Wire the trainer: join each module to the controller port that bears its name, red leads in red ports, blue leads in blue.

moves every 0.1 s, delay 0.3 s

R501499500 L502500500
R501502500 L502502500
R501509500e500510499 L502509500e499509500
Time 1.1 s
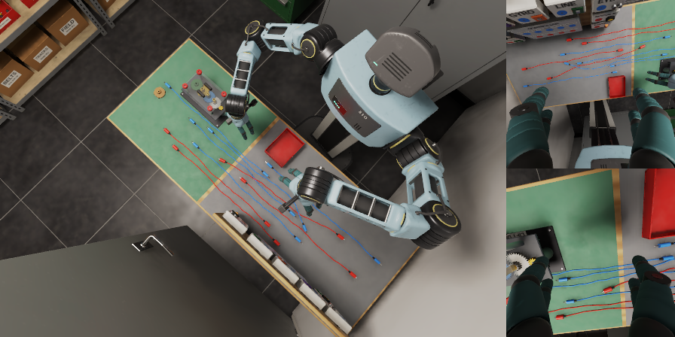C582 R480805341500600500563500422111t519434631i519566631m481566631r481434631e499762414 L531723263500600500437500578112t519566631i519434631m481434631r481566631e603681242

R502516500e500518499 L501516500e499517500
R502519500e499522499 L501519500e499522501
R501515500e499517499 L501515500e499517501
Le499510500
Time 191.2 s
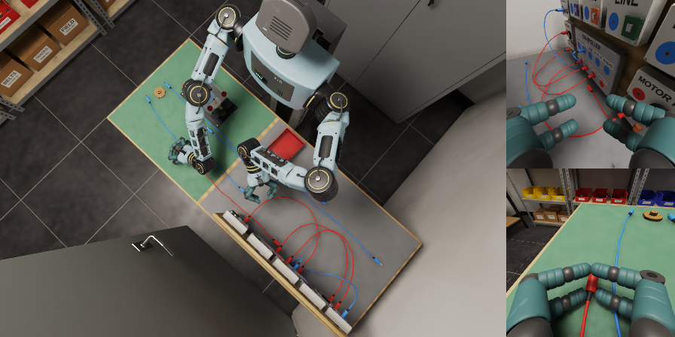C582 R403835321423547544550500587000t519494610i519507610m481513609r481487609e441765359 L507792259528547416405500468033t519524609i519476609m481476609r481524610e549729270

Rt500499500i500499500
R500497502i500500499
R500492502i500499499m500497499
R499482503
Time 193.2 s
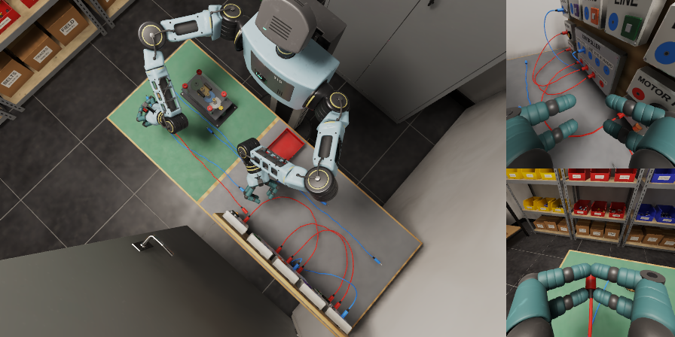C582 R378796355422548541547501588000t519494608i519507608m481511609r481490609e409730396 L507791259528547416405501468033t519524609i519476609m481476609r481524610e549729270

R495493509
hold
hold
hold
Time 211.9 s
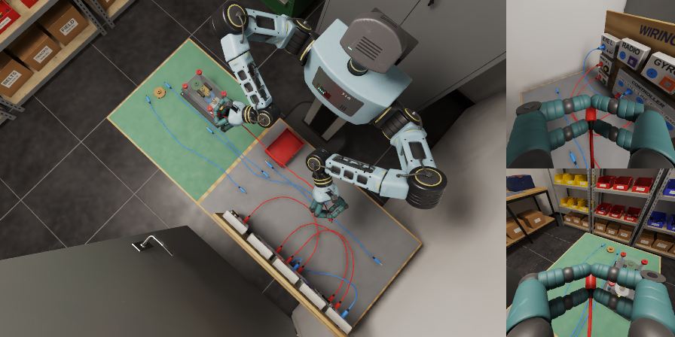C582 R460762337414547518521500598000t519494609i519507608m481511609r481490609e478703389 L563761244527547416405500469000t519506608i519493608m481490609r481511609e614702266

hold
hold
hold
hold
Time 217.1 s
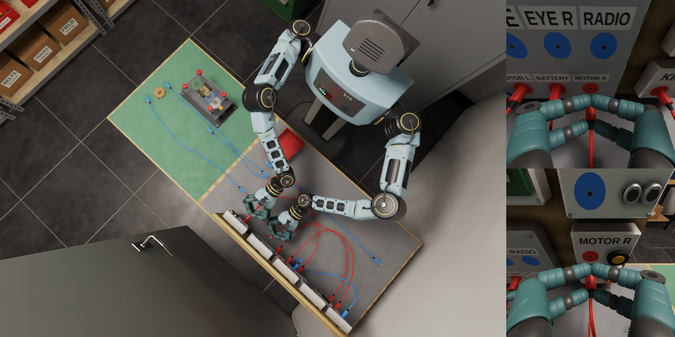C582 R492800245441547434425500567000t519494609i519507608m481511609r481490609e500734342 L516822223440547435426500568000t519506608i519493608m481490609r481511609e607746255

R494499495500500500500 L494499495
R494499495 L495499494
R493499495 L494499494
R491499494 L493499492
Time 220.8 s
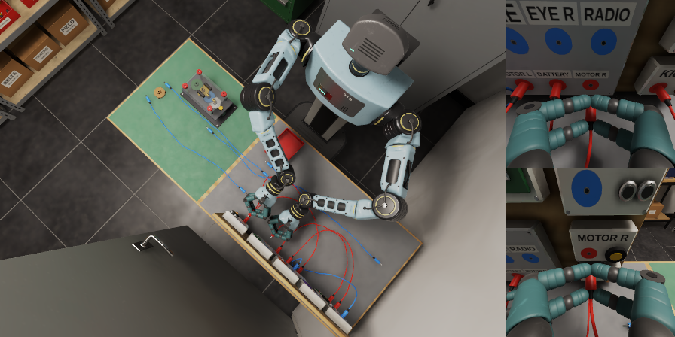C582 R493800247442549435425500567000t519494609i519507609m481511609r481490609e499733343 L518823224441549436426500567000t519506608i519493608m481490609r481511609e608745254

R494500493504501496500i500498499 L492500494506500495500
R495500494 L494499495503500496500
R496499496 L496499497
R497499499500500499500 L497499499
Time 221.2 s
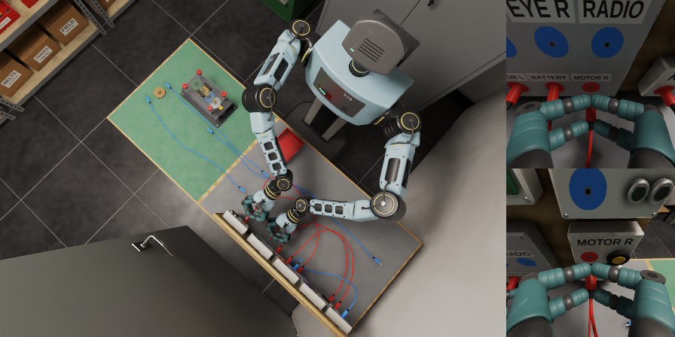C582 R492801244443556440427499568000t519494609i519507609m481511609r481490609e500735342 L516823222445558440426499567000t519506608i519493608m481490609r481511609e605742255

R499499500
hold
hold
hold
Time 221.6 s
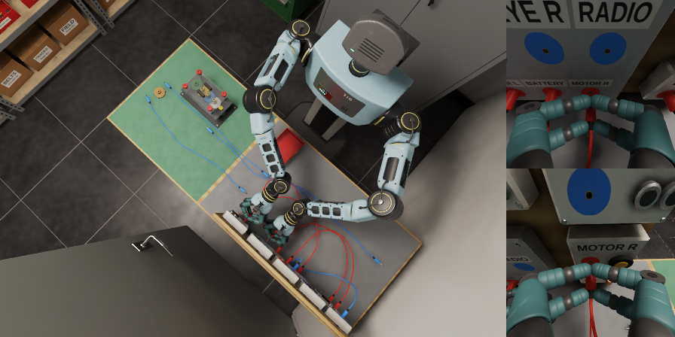C582 R490801242444557440427500568000t519494609i519507609m481511609r481490609e501736341 L514824220446561441426500568000t519506608i519493608m481490609r481511609e603741255

L500499500
R499500501 L500499499
R498500500 L499499498
R497500499 L498500498
R496499498 L497499497
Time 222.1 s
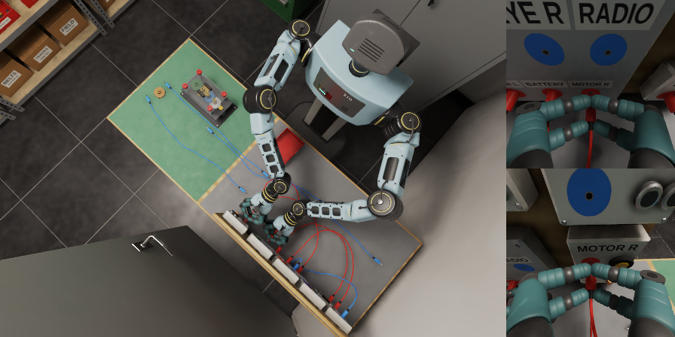C582 R490801242444557440427500568000t519494609i519507609m481511609r481490609e501736341 L514824220446561441426500567000t519506608i519493608m481490609r481511609e603741256

R495499497 L496499497
R494499496 L495499495
R492499495 L493499493
R490500493 L491500491
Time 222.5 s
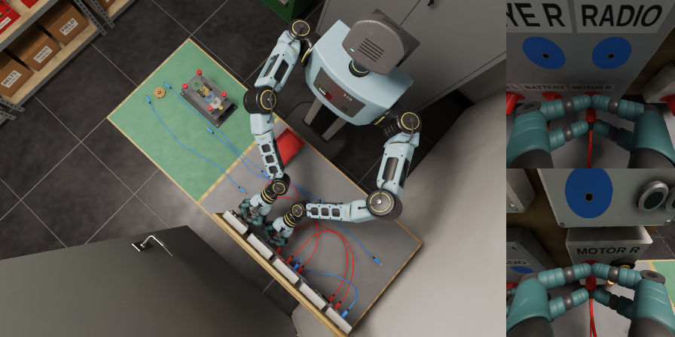C582 R489801241444557440427500569000t519494609i519507609m481511609r481490609e501737341 L513824219446561441426500567000t519506608i519493608m481490609r481511609e602741256

R489501492e507505496 L490500490
R488502492e509502495 L490500490
R488502492m500498500e509500495 L490501490
R490502494r500503500 Lt500498499i500503498m500505498r500495498
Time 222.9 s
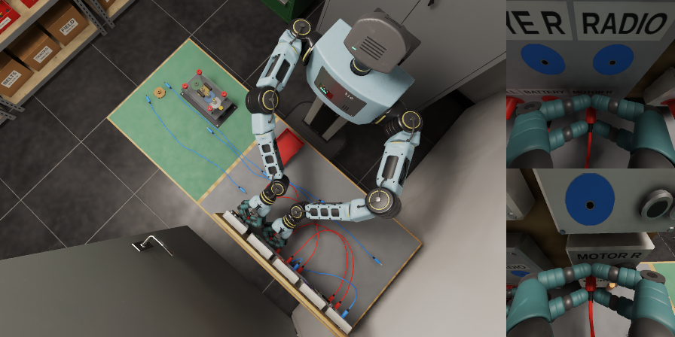C582 R488801239444557440427500568000t519494609i519507609m481511608r481489608e502738340 L512823218446561442426500568000t519506608i519493608m481489608r481511608e600742256

Li500504499
Lt500497499i500505498m500506497r500494497
Lr500493496
hold
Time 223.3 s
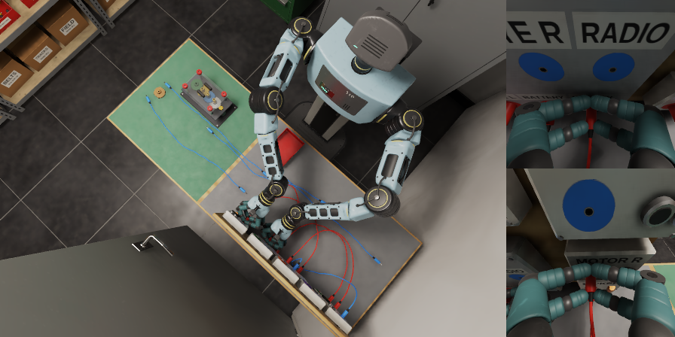C582 R487801239444558440427500568000t519494609i519507609m481511607r481489607e504738339 L511823217446560441426500568000t519506607i519493607m481490608r481511608e599742257

Lt500497499i500506497m500507496r500492495
Ri500499499
Lt500496498i500507496m500509494r500491494
hold
Li500508495m500510493r500490493
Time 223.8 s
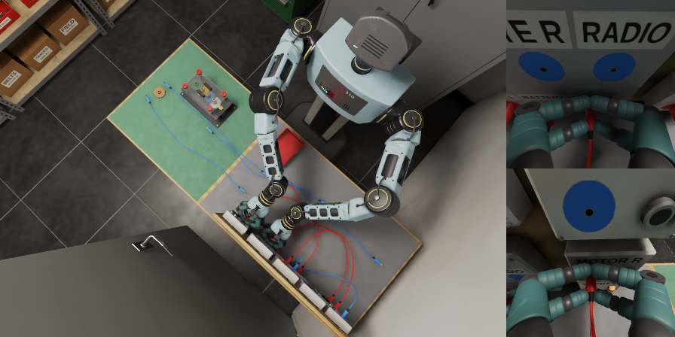C582 R487800239444558440427500568000t519494609i519507609m481511607r481490607e504738339 L511823216446560441426500568000t519505607i519493607m481490608r481511608e599742257

Lt500496498i500509496r500489493
Li500509495m500511492r500488492
Lt500495498i500510495
Ri500498499 Lt500495497i500510494m500512491r500487491
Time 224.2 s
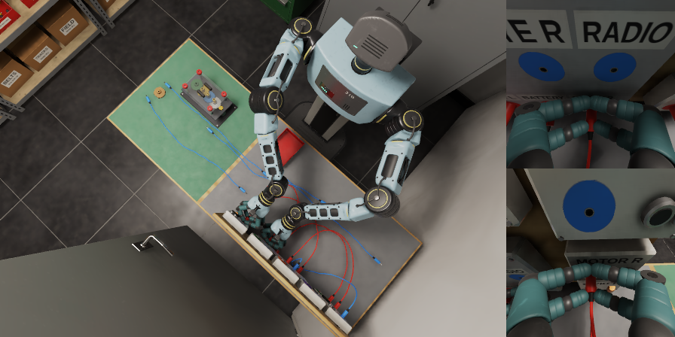C582 R487800239444558440427500568000t519494608i519507608m481511607r481490607e504738339 L511823216446560441426500567000t519505606i519494606m481490608r481511608e599743257

R490504495 Li500511494
R489506494 Lt500494496i500511493m500513490r500486490
R488507493e506505497 Li500512492
Rt500502499i500496498m500495500r500504500 Lm500514489r500485489
Li500513491
Lt500493495m500515488r500484488
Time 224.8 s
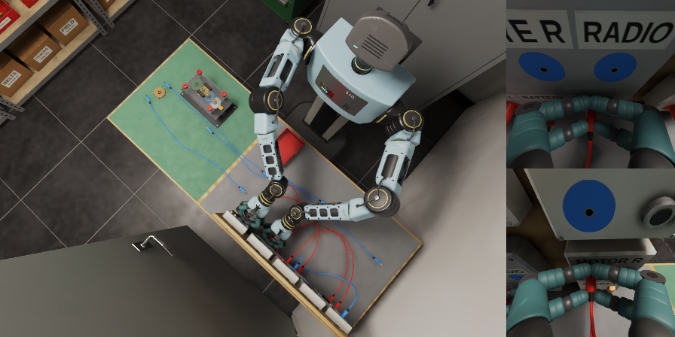C582 R487801238444558440427500568000t519494608i519507608m481511607r481490607e504738339 L511823216446560441426500567000t519504606i519494606m481490608r481511608e599743257

Li500513490r500484487
Li500514490m500516487
Lt500492494i500514489m500516486r500483486
Li500515489m500517486
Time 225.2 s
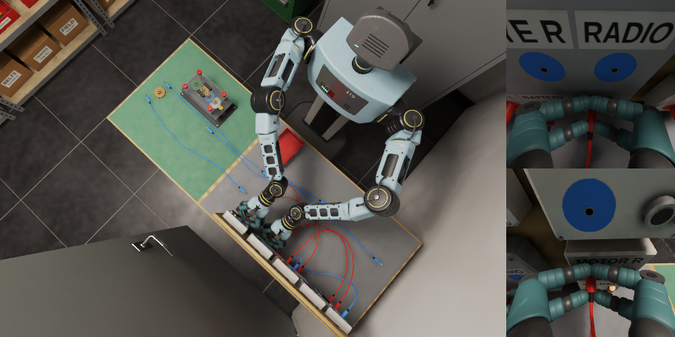C582 R487801238444558440427500568000t519494608i519506608m481511606r481490606e505738339 L511823216446560441426500567000t519504606i519494606m481490608r481511608e598743257

Lm500517485r500482485
R489506495t500499500i500499499m500497501r500502501 L494501495t500496496i500511492m500513489r500486489
R490506496t500495500i500504500m500501502r500499502 L495501497t500504500i500501499m500504496r500495496
R492506498t500491501i500508501m500503503r500496503e496507500 L497501498t500510503i500492503m500496500r500503500
R495505500t500492501i500508501m500504503r500495503e495506501 L499501501t500510503i500491503m500494501r500504501
R498503503t500493502i500507502m500505504r500495504 L502500504i500490503m500494501r500505501
R502500507t500494502i500506502m500504503r500495505 L505497507t500507503i500491503m500497501r500503501
R508493513t500495503i500505502m500502501 L510492512t500505503i500493503
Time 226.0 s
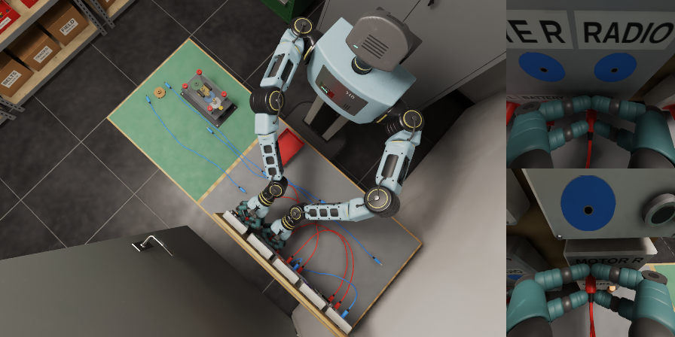C582 R487801238444558440427500568002t519491607i519509608m481511606r481489606e505737339 L511823216446560441426500568000t519508606i519493606m481490608r481511608e599742257

R515486519t500496502m500499500 L516486519t500502501i500497501
R523478527t500500501i500500501m500499499 L523478527t500499500i500501500
R527473533t500496500i500504500m500505500r500495499 L528472532t500504499i500497500m500494500r500506500
R526470539500502500500t500494500i500507500m500509500r500493499 L531468533500498500500t500507499i500493500m500491500r500509500
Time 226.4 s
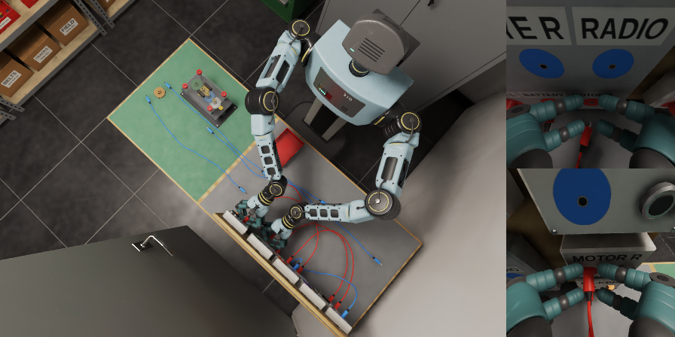C582 R487802240444557440427500568016t519483609i519516609m481516610r481483610e502736340 L512823218446561441426500568017t519517609i519483609m481485609r481515609e601741256

R519470544500505501500t500494499 L531467531500495500500
R505474549500510501500r500496499 L529467525499490500500t500504500
R490478553500515502500 L527468518498486500500
R479482556500519502500 L525468513497482500500
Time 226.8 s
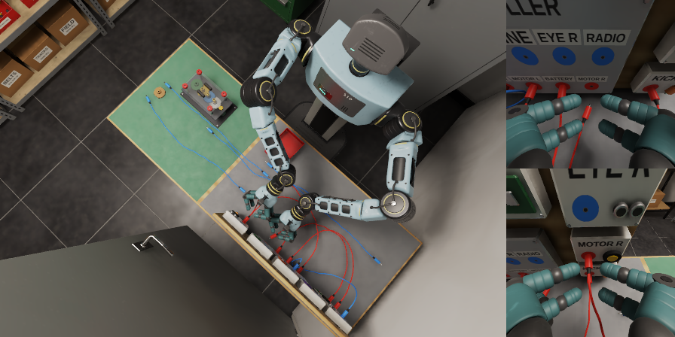C582 R495794250444557440427500569024t519479610i519520610m481519609r481480610e499725344 L521814227447560441426500567024t519520609i519480610m481481609r481520609e611734254

R474484557500521502500 L524469510497480500500
R472484558500521503500e489481520 L524470510497479500500
R471484559500521503500e489482521 L524469509496479500500
R471484559500522503500e489483522 L525469509496478500500
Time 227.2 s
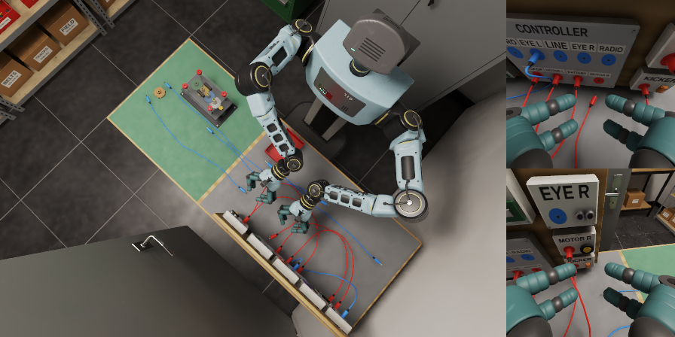C582 R494785267435556448438500578031t519476609i519524610m481524609r481476609e494716351 L531803234455559433417500556032t519524609i519476610m481476609r481524609e617728255

R472485559500522503500 L525469509496478500500
R472485559500522503500 L524469510496478500500
R472485559500522503500 L524469510496479500500
R472485559500522502500 L524469510496479500500
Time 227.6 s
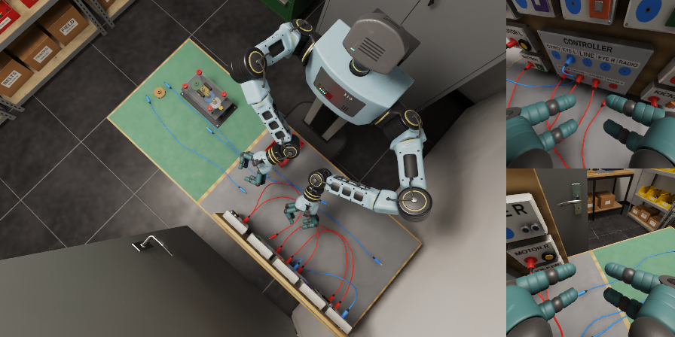C582 R484780286423553464458499591032t519476609i519524610m481524609r481476609e490710359 L539793236472556422406502535033t519524609i519475610m481476609r481524609e617724256

R473485560500522502500 L525469510497478500500
R473485560500522503500 L525469510497478501500
R473485559500522503500 L524469511497478500500e492487506
R474485558500521503500e491493532 L523470510496479500500e490478510
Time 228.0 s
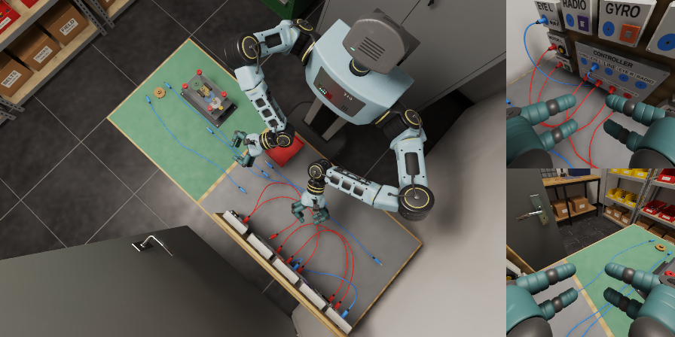C582 R474775306415551484481499598032t519476609i519524610m481524609r481476609e485706368 L548783239491553416401502511033t519524609i519475610m481476609r481524609e615720257

R476486555500520503500e492494532 L523471510496480500500e490472514
R481488546500517502500e494496527 L519476509497483500500e492473514
R487491534500513502500 L514482507498487500500e494480511
R493495520 L509490504e495489507
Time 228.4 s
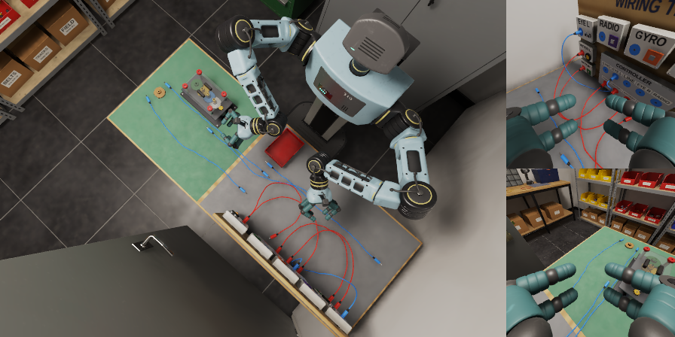C582 R465770326413548504505500600032t519476609i519524610m481524609r481476609e481703380 L557773242512550414401501487033t519524609i519475610m481476609r481524609e614716259

hold
hold
R501499501500501500500 L501499501
hold
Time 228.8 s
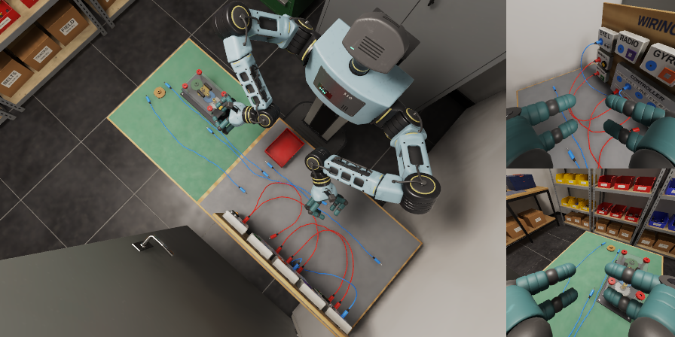C582 R459767339413547518520500598032t519476609i519524610m481524609r481476609e479702388 L562766245525548416404500471033t519524609i519475610m481476609r481524609e612708263

hold
L497503500500503501500t500509507i500491507m500491507r500509507
L494509499500507501500t500518518i500479521m500479522r500521522
L489515497500512502500t500517519i500481520m500481520r500519520
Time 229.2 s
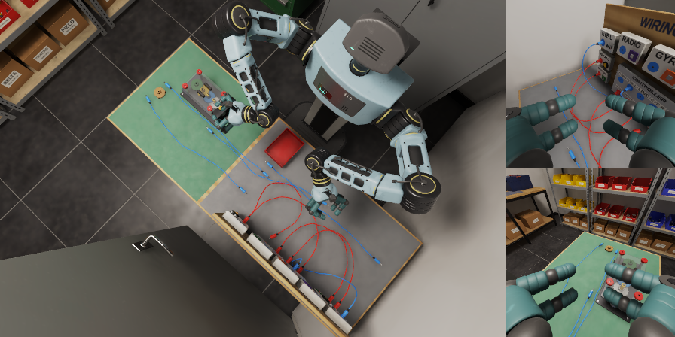C582 R459767339414547519522500598032t519476609i519524610m481524609r481476609e479702388 L563766245526548416405500470033t519524609i519475610m481476609r481524609e612708263

L486520496500517502500t500510513i500487513m500486513r500513513
L482523496501520503500t500506506
L481525497501522503500r500502502
L480526497501523503500
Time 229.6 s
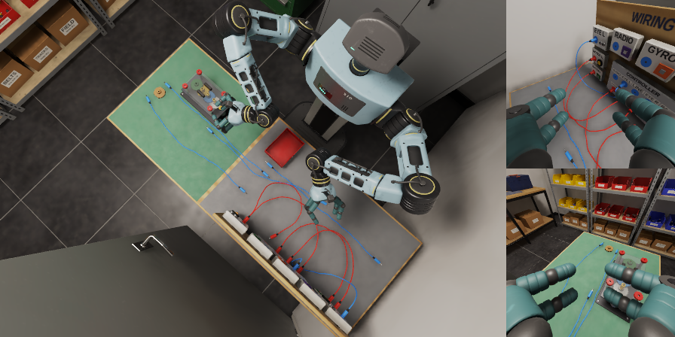C582 R459767339414547519522500598032t519476609i519524610m481524609r481476609e479702388 L560769244518548414402499479069t519542627i519457628m481458628r481543628e612708262

L480527497501524503500e512516492
L479527497502524503500e516522489
L479527497502524503500e519528488
L480527496501523503500e521530488
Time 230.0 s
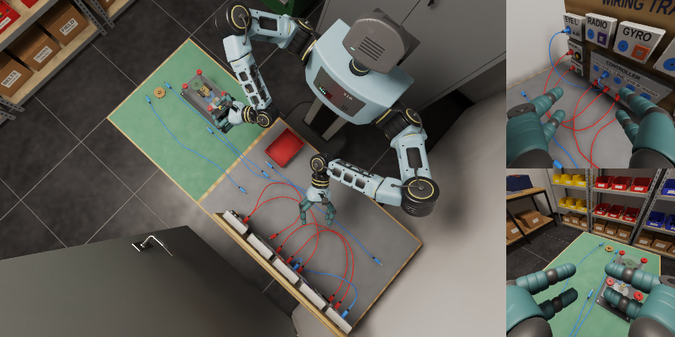C582 R459767339414547519522500598032t519476609i519524610m481524609r481476609e479702388 L552778242495549413400496504076t519546631i519454631m481454631r481546631e614711261

L480527496501523503500e522531490
L480526497501523504500e523531492
L480526497501524504500e524530494
L480526498501524504500e524528495
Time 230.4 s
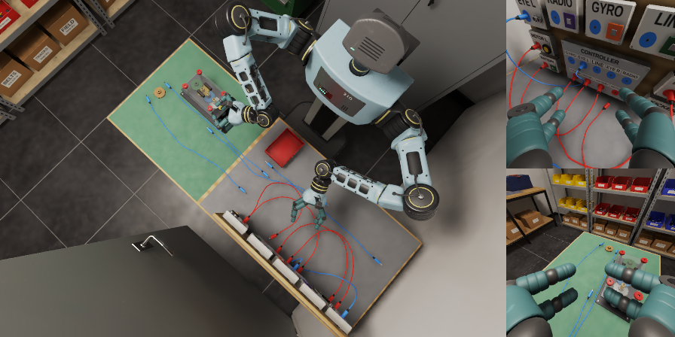C582 R459767339414547519522500598032t519476609i519524610m481524609r481476609e479702388 L544787241470550419405493531076t519546631i519454631m481454631r481546631e619720257

L481526498500524503500e519523497
L481526498500523503500e514519498
L480526498501523503500
L480527498501523503500
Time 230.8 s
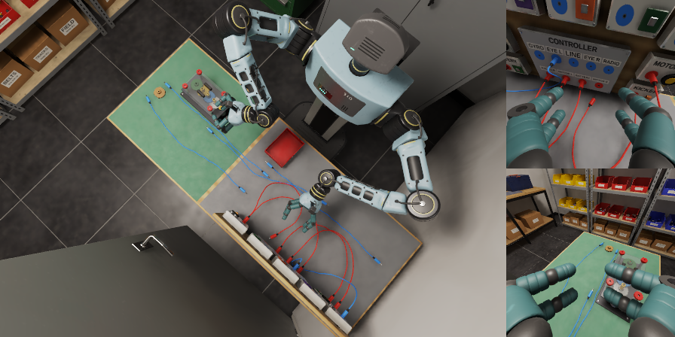C582 R459767339414547519522500598032t519476609i519524610m481524609r481476609e479702389 L536796240448550431417489555076t519546631i519454631m481454631r481546631e626730255

L481527498501523503500
L482529497501521503500
L483530497501518502500
L485531497501513501500
